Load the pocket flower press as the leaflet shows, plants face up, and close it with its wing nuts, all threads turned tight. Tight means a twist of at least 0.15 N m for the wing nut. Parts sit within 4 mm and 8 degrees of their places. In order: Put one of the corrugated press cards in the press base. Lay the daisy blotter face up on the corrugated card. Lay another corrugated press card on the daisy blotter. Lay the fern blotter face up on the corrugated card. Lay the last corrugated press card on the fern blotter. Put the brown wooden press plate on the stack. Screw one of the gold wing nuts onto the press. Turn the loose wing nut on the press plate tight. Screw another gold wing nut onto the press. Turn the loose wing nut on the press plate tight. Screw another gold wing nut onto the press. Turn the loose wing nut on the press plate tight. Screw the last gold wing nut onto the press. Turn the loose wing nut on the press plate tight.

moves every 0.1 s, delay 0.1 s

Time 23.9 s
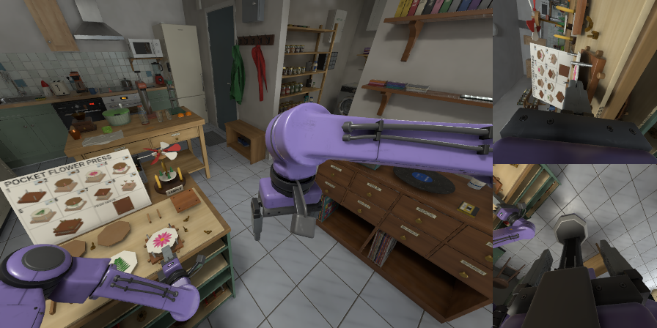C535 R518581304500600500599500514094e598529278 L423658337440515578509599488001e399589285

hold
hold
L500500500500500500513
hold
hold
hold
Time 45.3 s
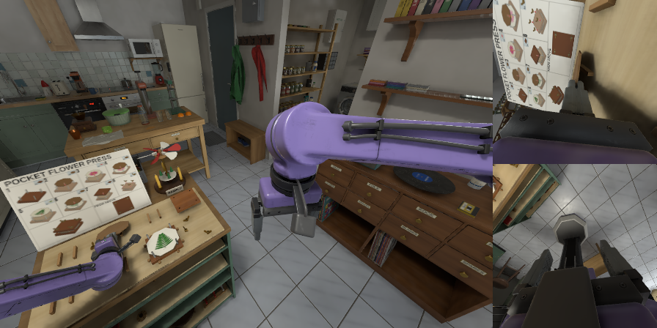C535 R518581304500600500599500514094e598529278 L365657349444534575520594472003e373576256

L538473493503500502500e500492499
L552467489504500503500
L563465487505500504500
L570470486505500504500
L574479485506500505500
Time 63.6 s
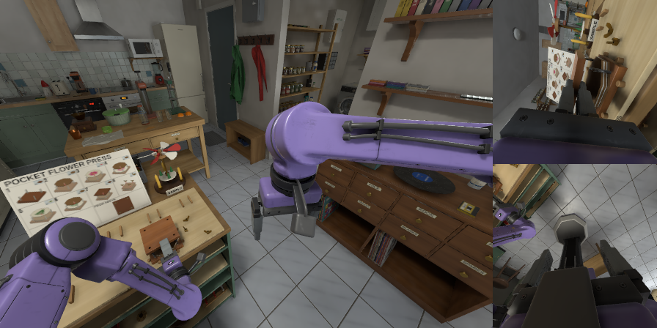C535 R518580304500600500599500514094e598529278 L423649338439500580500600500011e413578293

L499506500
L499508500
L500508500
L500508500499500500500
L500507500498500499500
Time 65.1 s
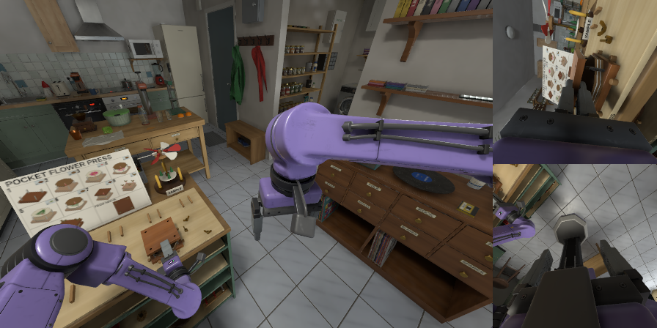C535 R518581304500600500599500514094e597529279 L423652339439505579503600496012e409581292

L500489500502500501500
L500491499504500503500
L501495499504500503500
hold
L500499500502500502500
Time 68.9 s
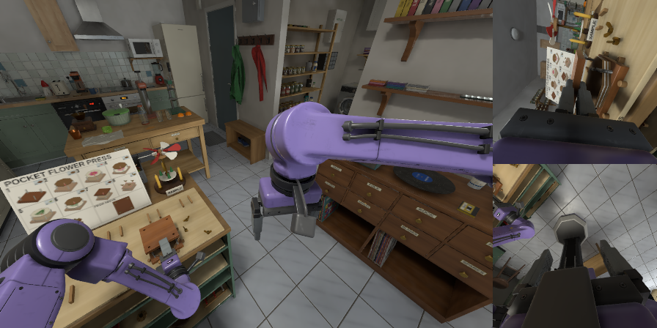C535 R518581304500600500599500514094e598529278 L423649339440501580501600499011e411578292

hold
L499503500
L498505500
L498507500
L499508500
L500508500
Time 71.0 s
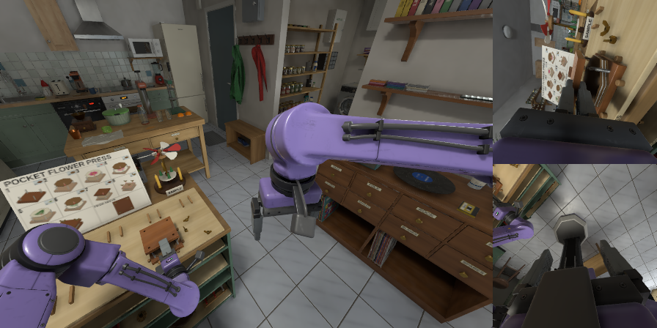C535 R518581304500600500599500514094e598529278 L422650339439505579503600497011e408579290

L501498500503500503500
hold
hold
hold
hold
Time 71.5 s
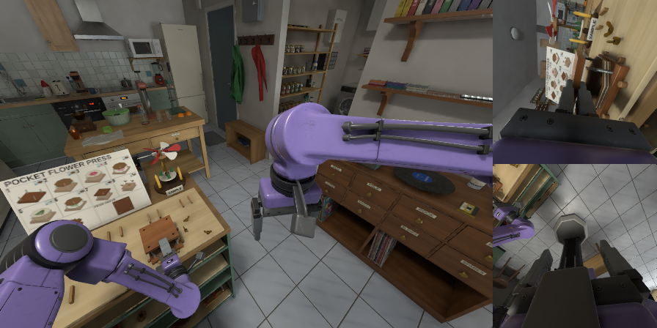C535 R518581304500600500599500514094e598529278 L423649339439501579501600499011e410578291

hold
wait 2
L499502500
L498505500
L498507500
L499508500
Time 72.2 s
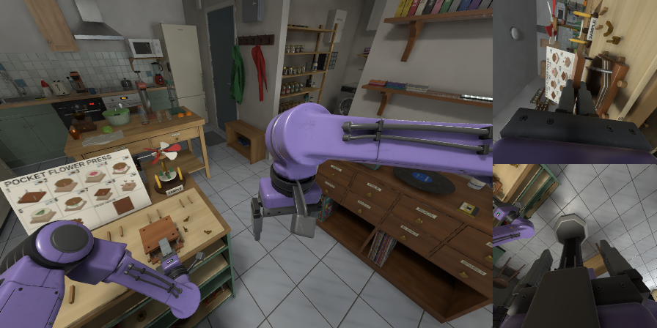C535 R518581304500600500599500514094e598529278 L422650339439501579501600499011e410579292

L500508500
L500508500499500499500
L500507500
L500507500497500498500
L500508500495500496500
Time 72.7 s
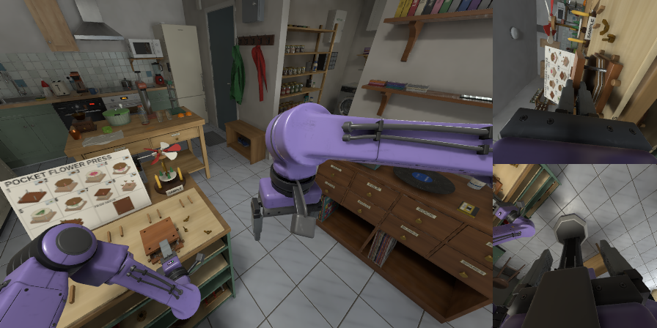C535 R518581304500600500599500514094e597529279 L422652340439501579501600499011e410582292

L500508500494500495500
hold
hold
hold
hold
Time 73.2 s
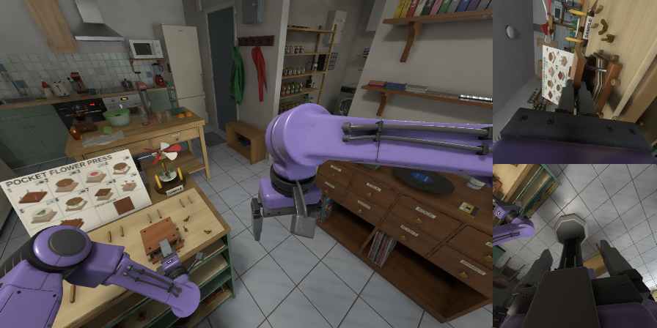C535 R518581304500600500599500514094e597529279 L422653340439504579503600497012e407581292

L500501500
L500494500
L500491500498500499500
L500489500502500501500
L500491499504500503500
L500495499504500503500
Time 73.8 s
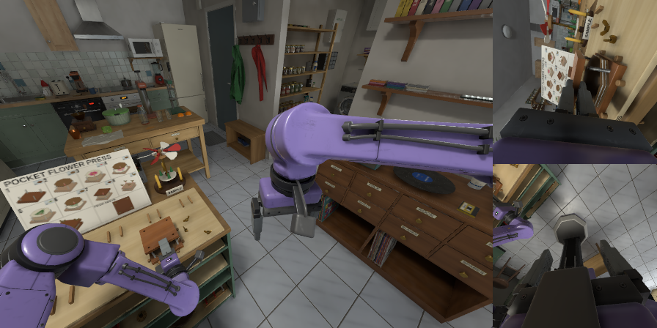C535 R518581304500600500599500514094e598529278 L422650339439505579503600496011e408578290

L500498500503500503500
hold
hold
hold
hold
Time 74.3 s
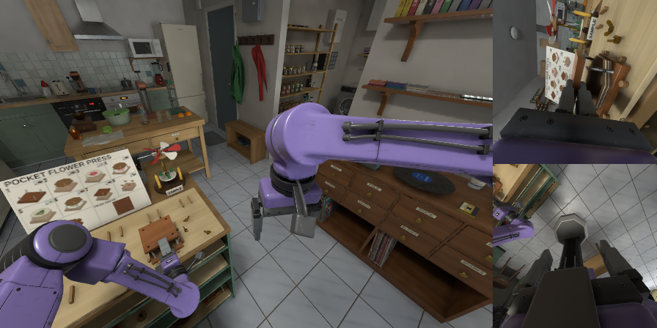C535 R518581304500600500599500514094e598529278 L422649339439501579501600499011e410578291

hold
hold
hold
L500502501
L499504501
L499507501
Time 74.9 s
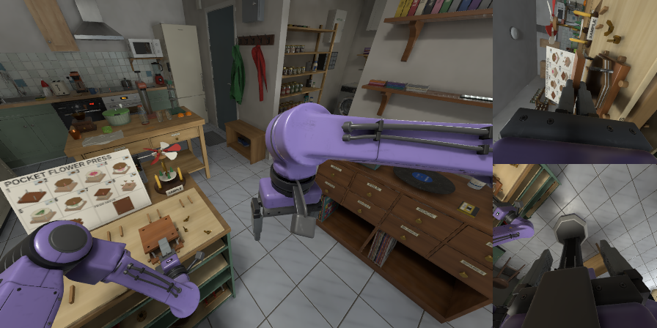C535 R518581304500600500599500514094e598529278 L422650339439501579501600499011e410579291

L500508500
L500508500e498510499
L500508500e498509499
L499507500499500499500e493507497
L500507499497500498500e491505496
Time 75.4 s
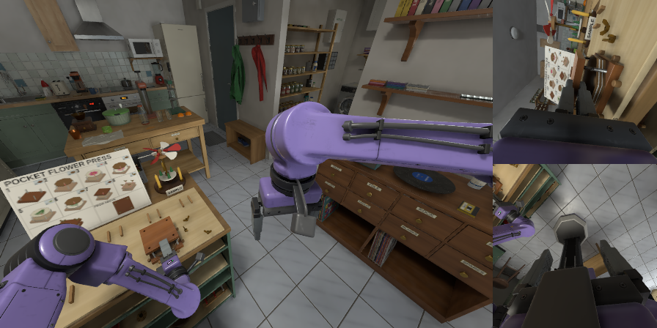C535 R518580304500600500599500514094e598529278 L422652340439501579500600499011e409581291

L500508499495500496500e487504494
L500508499494500495500e487502494
hold
hold
L500508499496500497500
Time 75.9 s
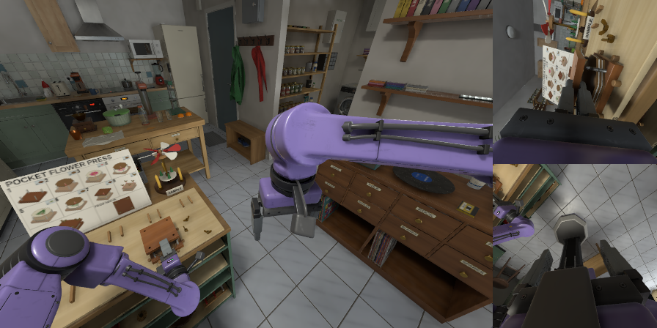C535 R518581304500600500599500514094e597529279 L421652340439504579503600497012e407582291

hold
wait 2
L499501499
L499494499
L500491499499500499500
L500489500502500501500
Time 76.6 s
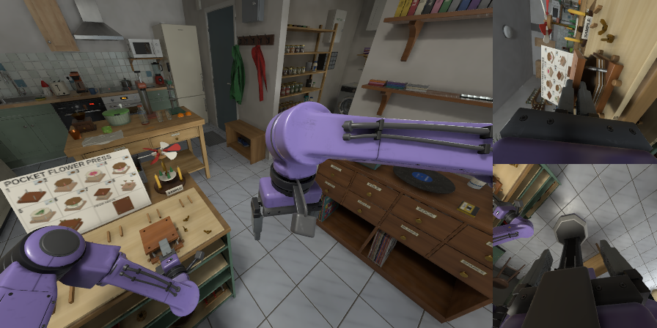C535 R518580304500600500599500514094e598529278 L422651339439507579504600495012e406581290

L500491500504500503500
L501495500504500504500
L500498500
hold
hold
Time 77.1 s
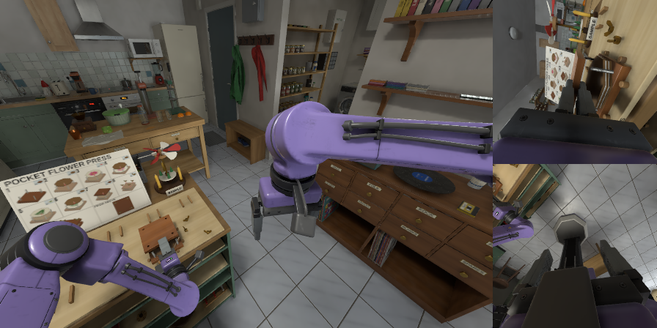C535 R518580304500600500599500514094e597529278 L422649340439502579501600498011e408578291

L500499499501500500500
L500499499
hold
hold
hold
hold
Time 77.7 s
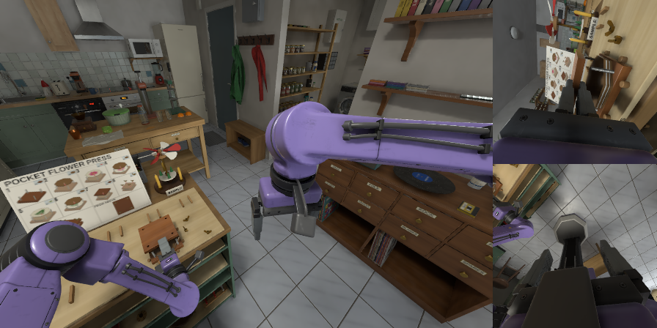C535 R518580304500600500599500514094e598529278 L422649339439502579501600499011e409578291

L504502497
L508504495
L508505495
L506505497
L502504498
hold
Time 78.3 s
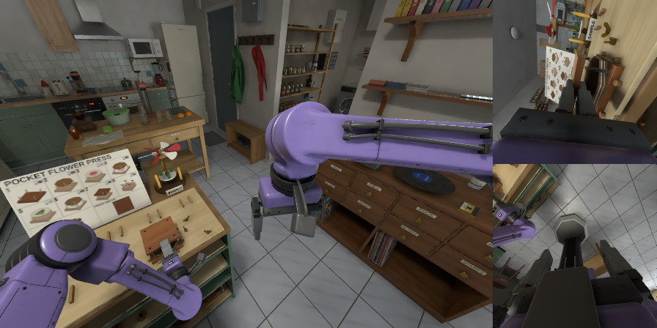C535 R518580304500600500599500514094e598529278 L424650338439502579501600499011e411579292

hold
L500500500
hold
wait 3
L500501500
L500503500
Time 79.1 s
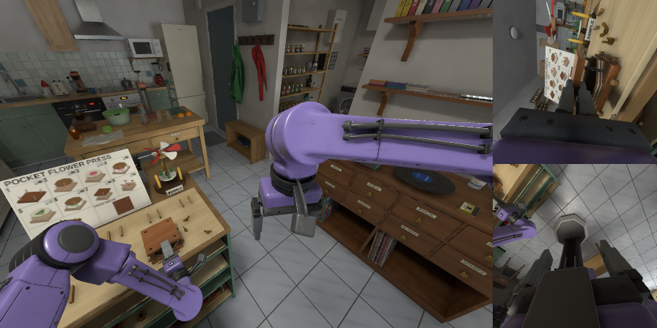C535 R518580304500600500599500514094e598529278 L424651338439502579501600499011e412580292

L500505500
L500506500499500500500
L500506500498500499500
L500507500496500498500
L500505500496500497500
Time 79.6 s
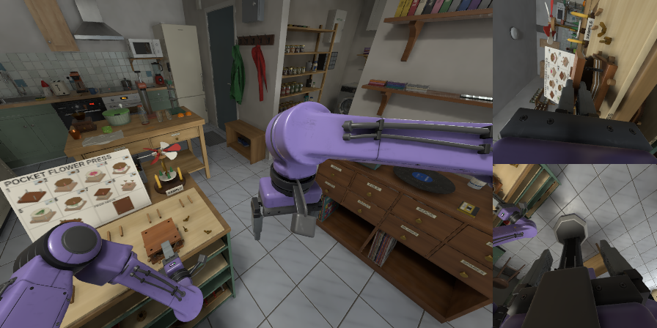C535 R518580304500600500599500514094e597529278 L424653338439502579501600498011e412581292

L500503500496500497500
hold
hold
hold
hold
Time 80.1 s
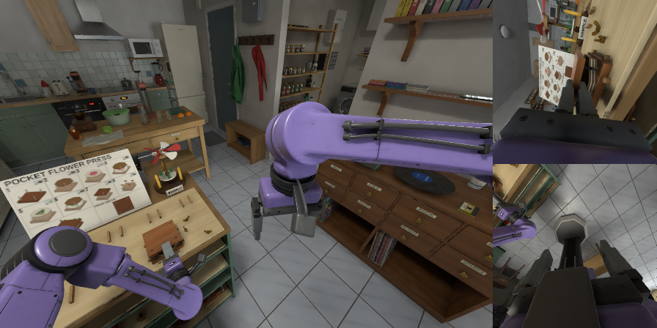C535 R518580304500600500599500514094e598529278 L424654338439508579505600493011e408582291

L500500500500500500510
L500500500500500500507
hold
hold
hold
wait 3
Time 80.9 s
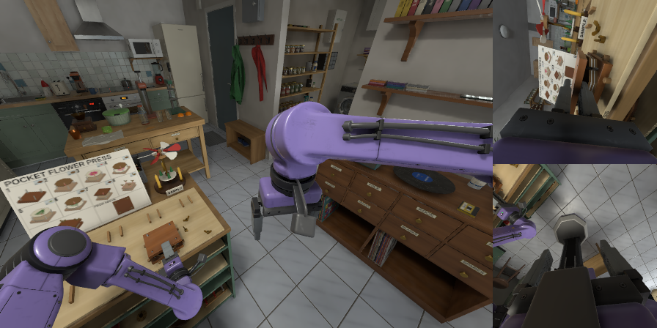C535 R518580304500600500599500514094e598529278 L424654338439508579505600493018e408582291

L502500498
L505499493
L509498488
L512495483
L512485484
L509471490499501500500e502474500
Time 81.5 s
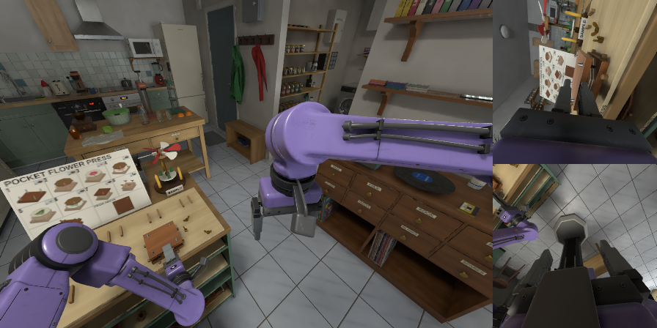C535 R518580304500600500599500514094e598529278 L427653334439508579505600493018e412580292

L507463499499505499500e485472492
L508464507498512497500e467475483
L513473514497523493500e449484471
L521480521495533488500
L527487525492539483500e434484449
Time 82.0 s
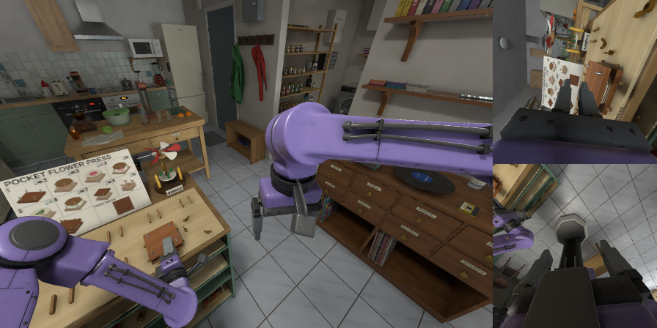C535 R518581304500600500599500514094e598529278 L431641335453513587508599489018e404571288

L531492526488541478500e448471449
L533496525484540476500e468459457
L533500523477538477500e480458462
L532503521472535480500e487466469
L529506519465533487500e504463484
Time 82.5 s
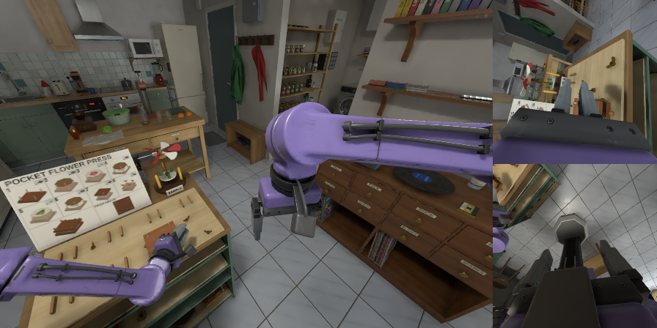C535 R518581304500600500599500514094e598529278 L444638346510536593523590463018e385560271

L526508517460530495500
L523509516458526504500
L520509515457521511500
L518508514459515518500
L515508513460510524500
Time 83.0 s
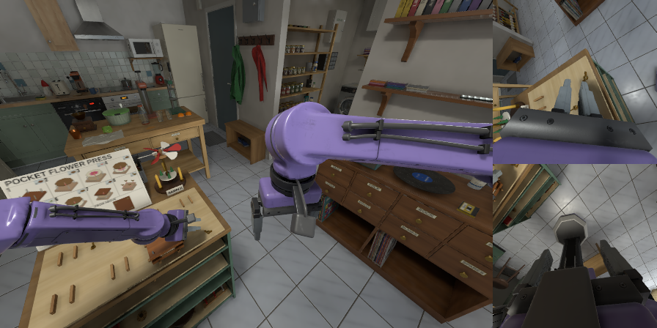C535 R518581304500600500599500514094e598529278 L454643354537581546499550413018e409538276

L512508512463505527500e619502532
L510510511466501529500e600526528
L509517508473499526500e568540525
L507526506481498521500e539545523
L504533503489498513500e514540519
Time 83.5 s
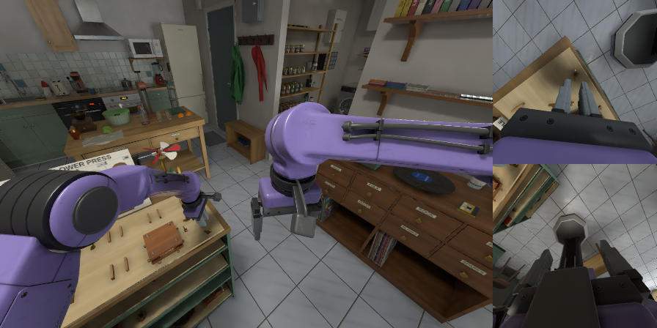C535 R518580304500600500599500514094e597529278 L458648358506600504487504401018e446545288

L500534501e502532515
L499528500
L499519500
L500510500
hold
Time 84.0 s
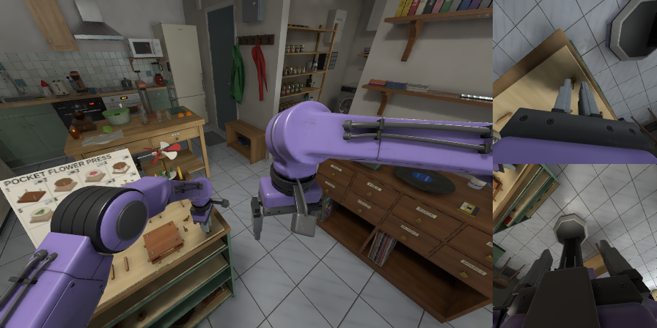C535 R518580304500600500599500514094e598529278 L458658359500600499488499401018e447554292

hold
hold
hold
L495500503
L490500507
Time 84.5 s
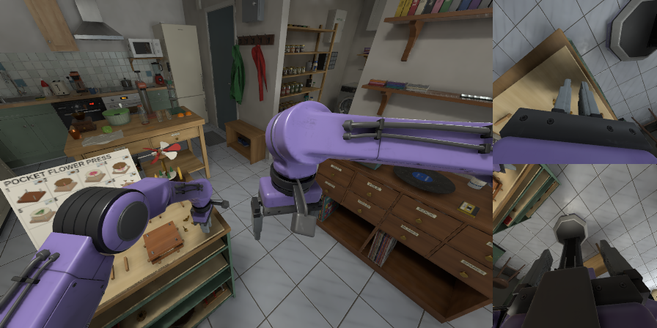C535 R518580304500600500599500514094e598529278 L458659359500600499488499401018e446554292

L489500508
L491500507
L494500504
hold
hold
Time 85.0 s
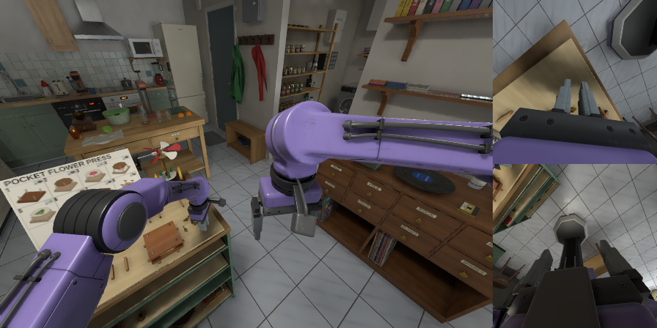C535 R518580304500600500599500514094e598529278 L455659361500600499488499401018e444556293

hold
hold
L494497504500495501500
L487494508500489501500
L477495514500481500500
L471498518500476500500
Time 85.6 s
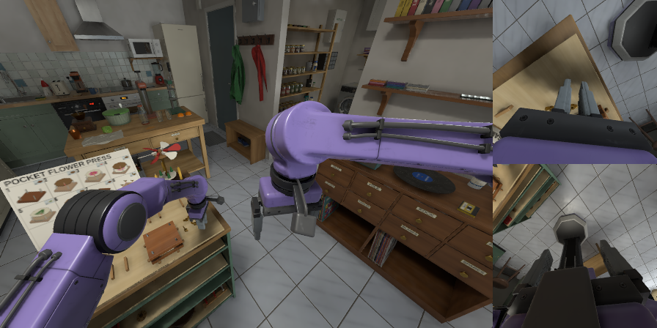C535 R518580304500600500599500514094e597529278 L451657364500600499498499400018e443557294

L471502518500477500500
L477503515500481500500
L484503510501487500500
L490502506501492501500
hold
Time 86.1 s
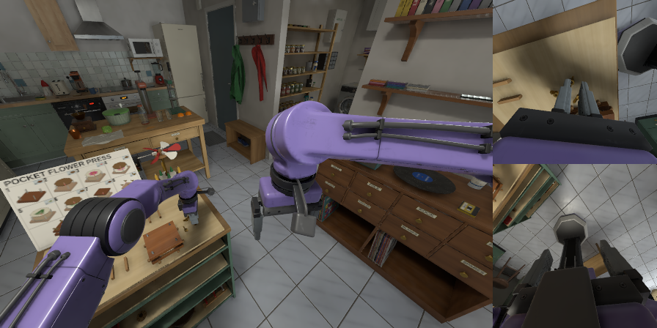C535 R518580304500600500599500514094e598529278 L443658369500600499522499402018e441563295

L498500501500498500500
hold
hold
L500500500500500500500
hold
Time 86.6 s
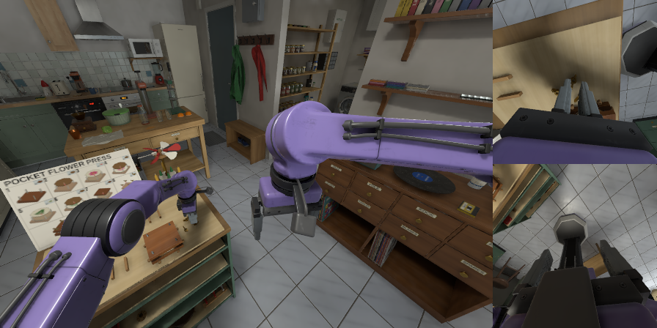C535 R518580304500600500599500514094e598529278 L442658370500600500524500403018e440564295

L500502500500503500500
L499507501500507500500
L499512501500509499500
L499515501
L499513501
L499510500
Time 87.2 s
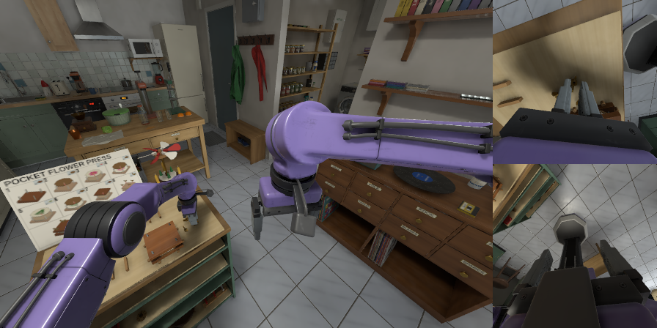C535 R518580304500600500599500514094e598529278 L441661370500600499517499401018e439567296

hold
L500502500
hold
L500500500500500500482
L500500500
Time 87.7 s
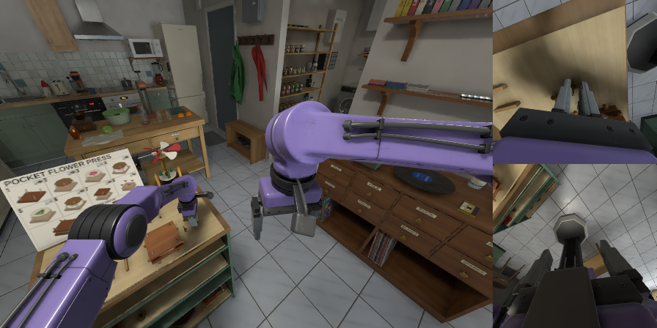C535 R518580304500600500599500514094e598529278 L441664370500600500516499401018e439569296

hold
hold
L500500500
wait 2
L498489496
L496477490
L490464476
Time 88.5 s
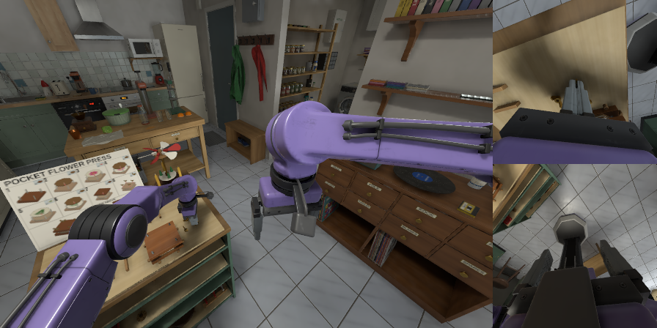C535 R518580304500600500599500514094e598529278 L441664370501600499516499401002e439568296

L484459460
L479459448
L478464444
L481473452
L486482463
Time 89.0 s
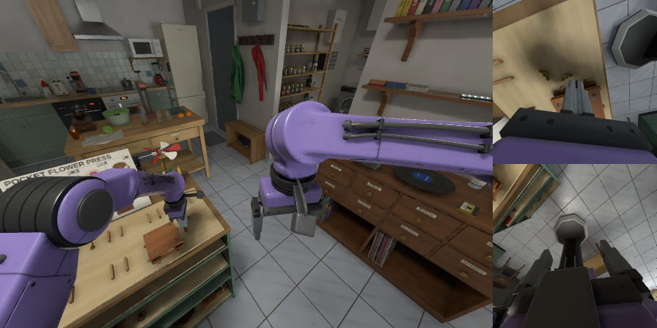C535 R518580304500600500599500514094e598529278 L434648353500600501516501401002e436540285

L491490476
L495495486
L497498493e496495496
Le497498499
hold
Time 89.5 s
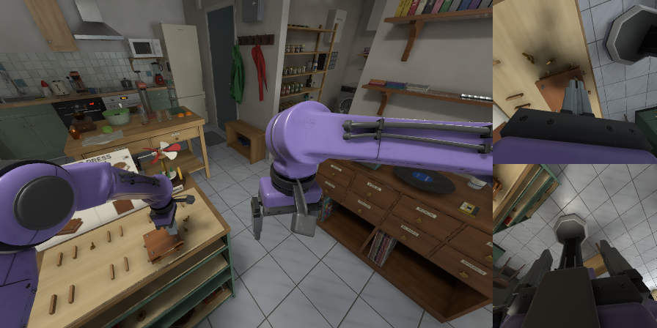C535 R518580304500600500599500514094e598529278 L431644345501600500516499401002e434534281

hold
hold
L500499500
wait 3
L500504500
L500509500500500501500
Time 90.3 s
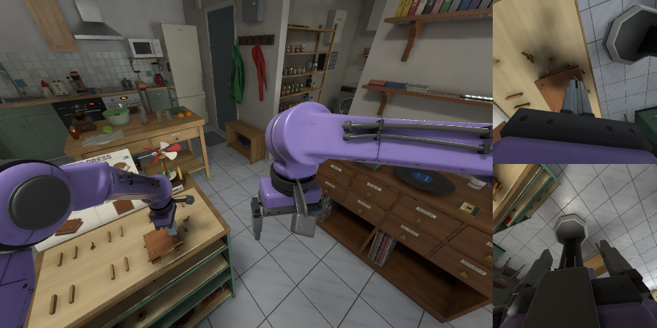C535 R518580304500600500599500514094e598529278 L431644345501600500516499401002e434534281

L500514500
L500517500
L500516500
L500513500
L500510499
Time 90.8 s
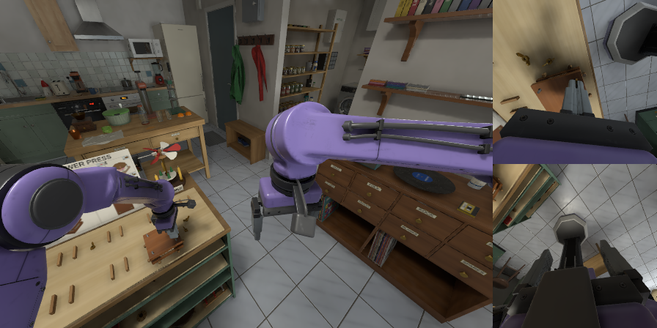C535 R518580304500600500599500514094e598529278 L431650345500600499516499401002e435538284

L500507499
hold
L500502500
L500501500
hold
hold
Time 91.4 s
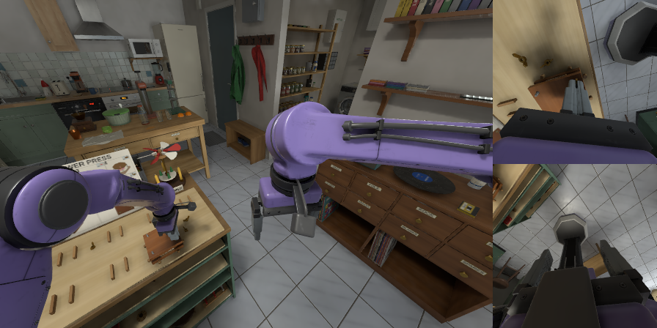C535 R518580304500600500599500514094e598529278 L431652345500600499516500401002e435539285

L500501500
L500502500500504500500
L500502500500525500500
L500502500500549500500
L499501500500568500500e469503498
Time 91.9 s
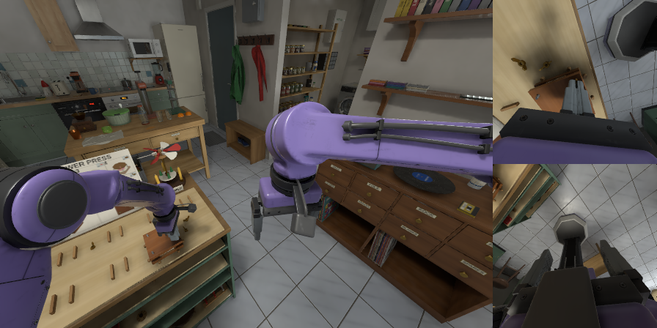C535 R518580304500600500599500514094e598529278 L431653345500600500494500400002e432539285

L499501500500576500500
L500501500500579500500
L500501500500580499500
L500501500500580499500
L500501500500580499500
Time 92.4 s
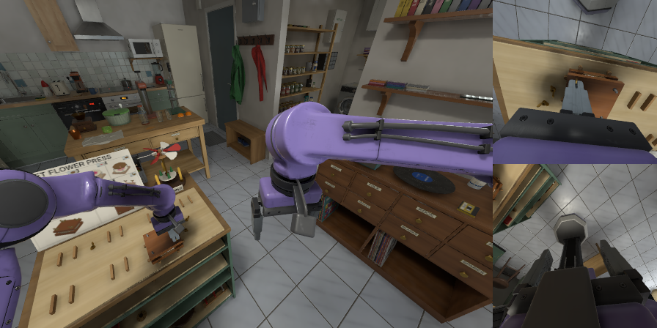C535 R518580304500600500599500514094e598529278 L431653345500600500409500459002e419541283

L500501500500580500500e466516497
L500501500500580500500
L500501500500580500500
L500501500499580500500
L500501500499580500500e473522496
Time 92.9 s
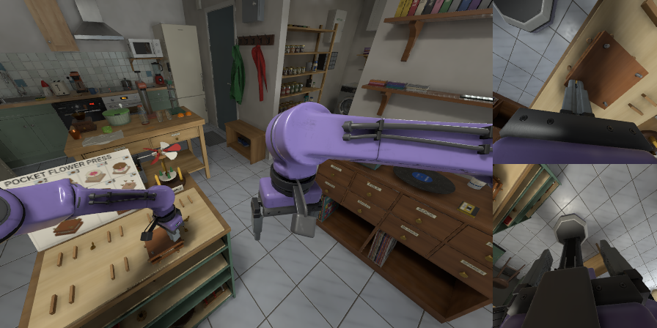C535 R518581304500600500599500514094e598529278 L431653345500600500423500564002e407548282

L500501500499580500500
L500501500500580500500
L500501500500580500500
L500501500500580500500e481522496
L500501500500580500500
